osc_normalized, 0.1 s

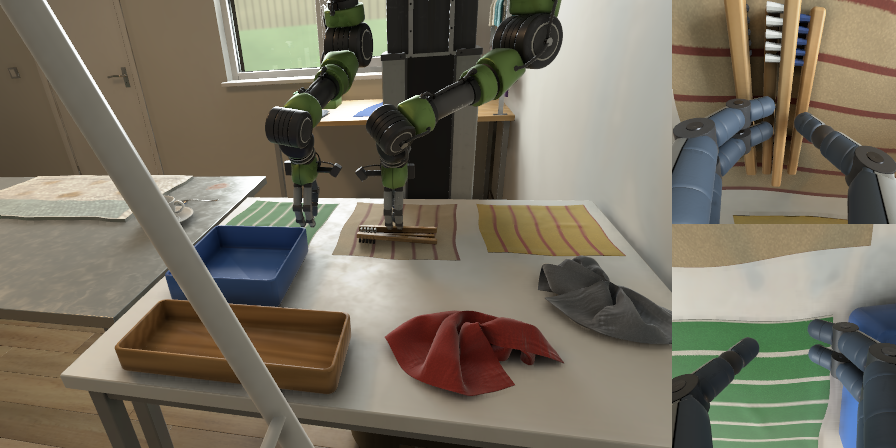R 222 -271 57, 0 0 -100, 100 -2 0, 40, tips 0 -29 145, 12 28 147, -12 28 147. L 208 -74 42, 0 0 -100, -100 2 0, 16, tips 0 17 145, 12 -16 147, -12 -16 147. Base. Camera 1095 -6 451, -88 -21 -42, -19 98 -7

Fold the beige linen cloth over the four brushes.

[0.000, 0.000, 0.000, 0.000, 0.000, 0.000, 0.37, 0.000, 0.000, 0.000, 0.000, 0.000, 0.000, 0.000, 0.000, 0.000, 0.006, 0.015, 0.026, 0.000, 0.000, 0.000, 0.66, 0.000, 0.029, 0.000, 0.000, -0.027, 0.001, 0.000, -0.026, 0.001, 0.000, 0.000, 0.000]
